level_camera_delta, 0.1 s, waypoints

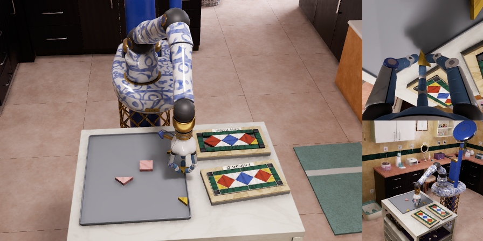R 21 1129 1194, 0 100 0, 87 0 49, 17, tips 0 -18 146, 14 8 145, -14 7 146. Base. Camera 2001, 1 61 79, 100 -1 0

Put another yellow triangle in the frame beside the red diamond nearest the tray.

R557500593501546501485t500502499i498499499m503499499 B500500500
